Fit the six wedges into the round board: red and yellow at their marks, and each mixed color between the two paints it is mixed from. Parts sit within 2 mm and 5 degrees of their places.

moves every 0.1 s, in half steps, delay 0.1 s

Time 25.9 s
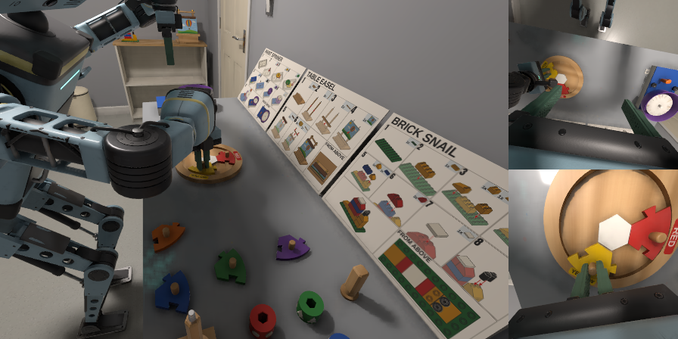C535 R464617410500600500580500561014e456560333 L435549455499600500471499596110e397520517

R500510500
R500506500
hold
hold
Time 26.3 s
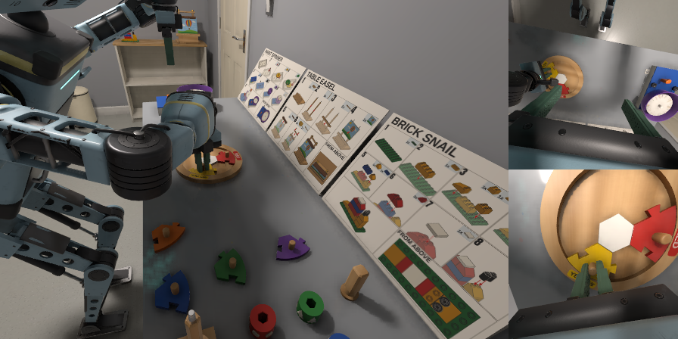C535 R464619410500600500580500561014e456561333 L435549455499600500471499596110e397520517

R500502500500500500515
R500502500500500500513
hold
hold
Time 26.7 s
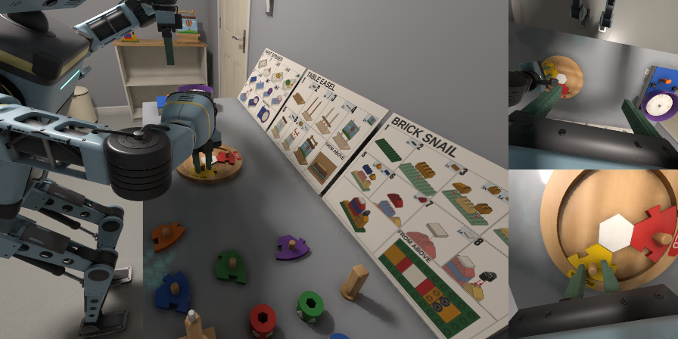C535 R464619410500600500580500561026e456561333 L435549455499600500471499596110e397520517

R500502500
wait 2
R500476498500496500510
R499450492500492500500
R493442461500480500500
R488452429500470500500e484470430
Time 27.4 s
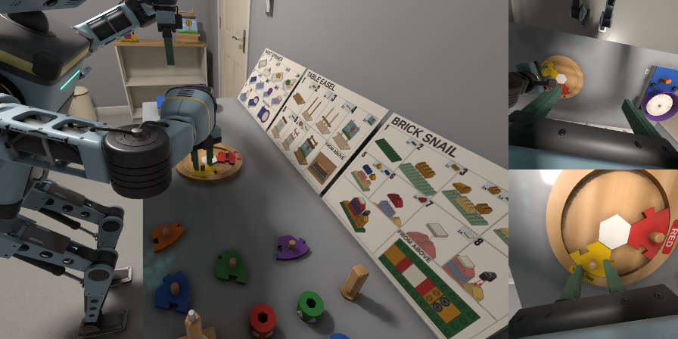C535 R464614410500600500578500563037e456559332 L435549455499600500471500596110e397520517

R487470413500464500500e475476414
R486484410500462500500
R485496412498462502500
R487498415498462500500
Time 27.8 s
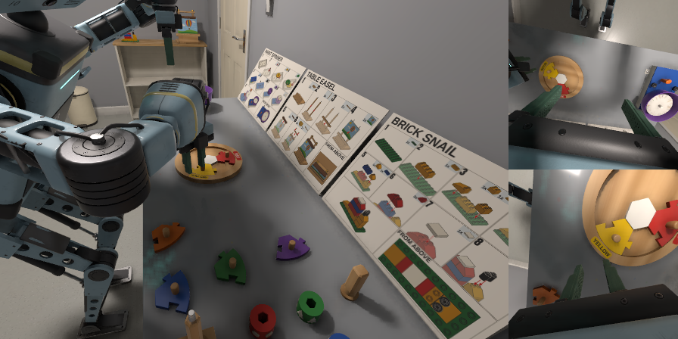C535 R461607392500600500559500580037e451555316 L435549454499600500471500596110e397520517

R487500415500462500500
R485500414500462500500
R485500412500462502500
R487502413498464502500
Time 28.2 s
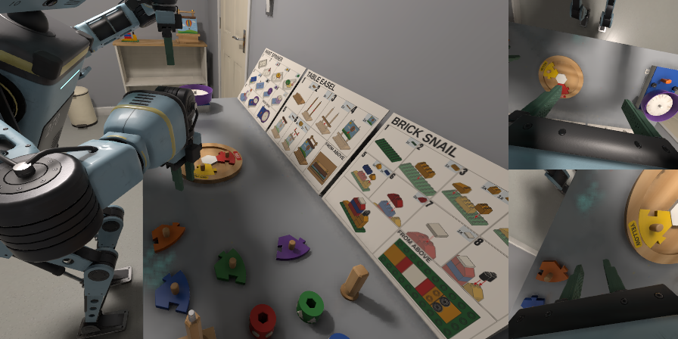C535 R458607374500600500534500594037e441555298 L435549455499600500471500596110e397520517

R486504408498464500500
R484508404498464500500
R487518417500472500500
R491526439500482500500
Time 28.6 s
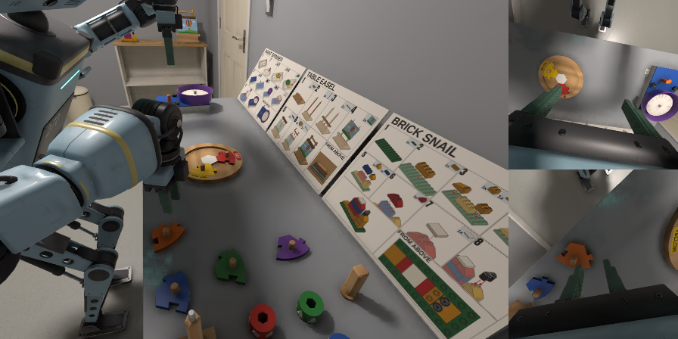C535 R455608355500600500508500600037e426554283 L435549455499600500471500596110e397520517

R495518467
R499506490498498500500
hold
hold
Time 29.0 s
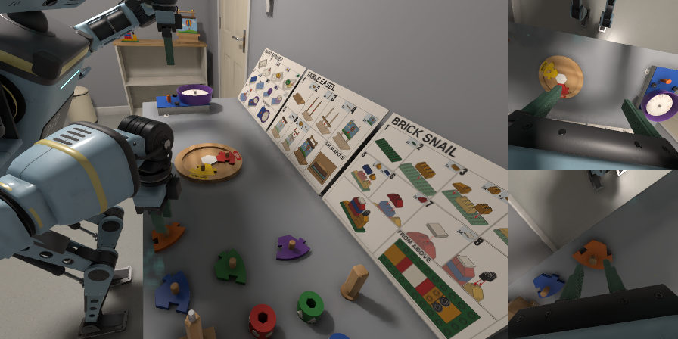C535 R454611346500600500500500600037e418555277 L435549455499600500471500596110e397520517

R500526498
R502548498
R500552498
R500538500
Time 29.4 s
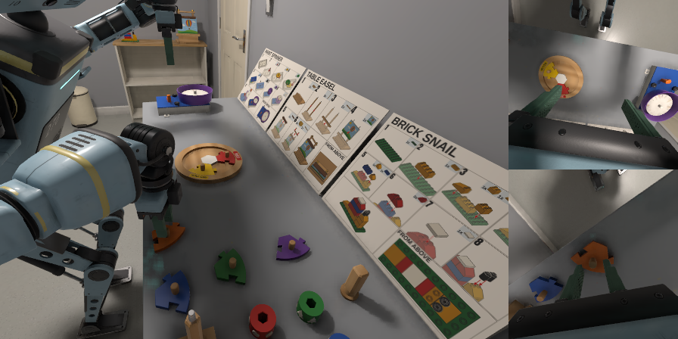C535 R454616346500600500500500600037e419556278 L435549455499600500471499596110e397520517

R500522500
hold
hold
R500502500500500500464
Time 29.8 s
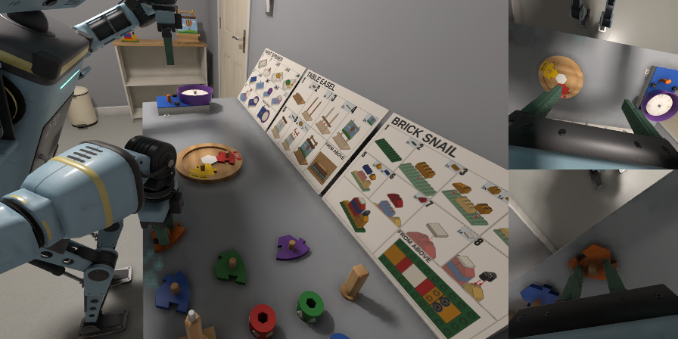C535 R454621346500600500500500600036e419557278 L435548455499600500471500596110e397520517

hold
hold
hold
hold
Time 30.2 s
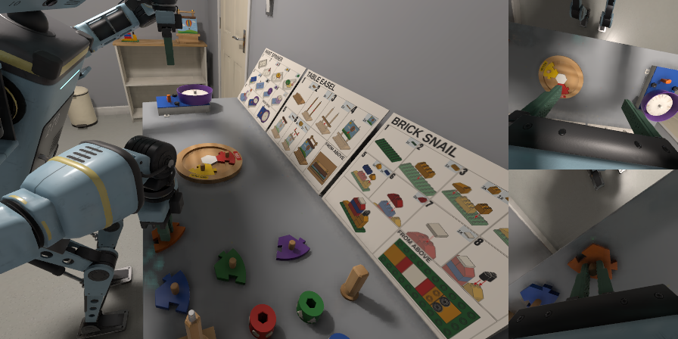C535 R454621346500600500500500600014e419557278 L435549455499600500471500596110e397520517

hold
R500480500e502490502
R501456506e506486504
R510432527500502500500e527484518
R518428552
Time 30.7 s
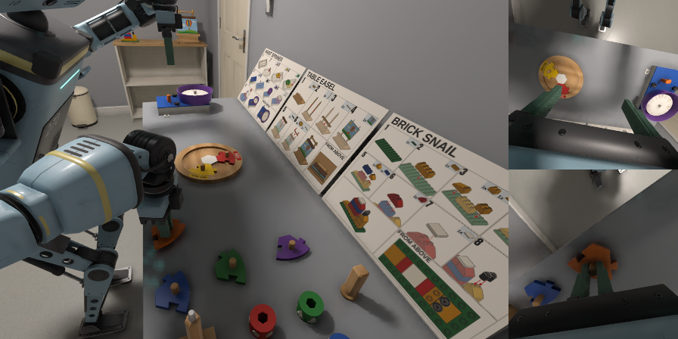C535 R455617346500600500500500600013e419555278 L435548454499600500471499596110e397519517

R528442577500502500500
R534464593500504502500 L500500500
R537484604500504500500
R535496605500504500500e575496587
